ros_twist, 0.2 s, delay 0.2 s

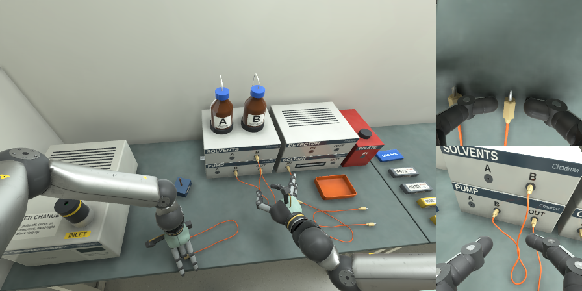R 469 -210 165, 88 22 -41, 29 -95 14, 36, tips 0 -28 145, 23 103 129, 0 26 147, -23 103 129. L 380 105 3, 0 0 -100, 95 32 0, 25, tips 0 24 129, 23 -98 133, 0 -19 130, -23 -102 129. Base. Camera 132 -9 798, 66 -6 -75, -10 -100 0

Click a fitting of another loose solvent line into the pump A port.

right_twist: {linear: {x: 0.000, y: 0.000, z: 0.000}, angular: {x: 0.00, y: 0.00, z: 0.00}}
right_gripper: {position: 0.036}
right_thumb: {thumb_x: 0.000, thumb_y: 0.000, thumb_z: 0.000}
right_index: {index_x: 0.000, index_y: 0.000, index_z: 0.000}
right_middle: {middle_x: 0.000, middle_y: 0.000, middle_z: 0.000}
right_ring: {ring_x: 0.000, ring_y: 0.000, ring_z: 0.000}
left_twist: {linear: {x: 0.000, y: 0.000, z: 0.000}, angular: {x: 0.00, y: 0.00, z: 0.00}}
left_gripper: {position: 0.012}
left_thumb: {thumb_x: 0.000, thumb_y: -0.009, thumb_z: 0.002}
left_index: {index_x: 0.000, index_y: 0.000, index_z: 0.000}
left_middle: {middle_x: 0.000, middle_y: 0.014, middle_z: 0.000}
left_ring: {ring_x: 0.000, ring_y: 0.000, ring_z: 0.000}
cmd_vel: {linear: {x: 0.000, y: 0.000}, angular: {z: 0.00}}
